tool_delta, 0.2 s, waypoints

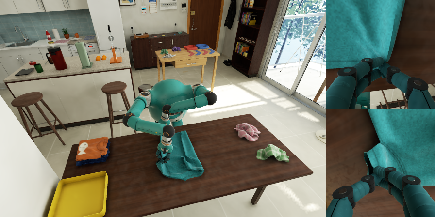R -43 876 675, -19 98 -7, 97 18 -14, 0, tips 0 -7 145, 12 -3 145, -12 3 147. L -53 910 958, -21 98 1, -96 -21 -21, 0, tips 0 8 147, 12 -4 148, -12 -5 148. Base. Camera 959, -3 58 82, 100 5 0

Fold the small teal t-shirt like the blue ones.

R504513485504496490500t500510495i500496498m500490495 L501494495493499499501t500486493i500511494m500511495 B500500500
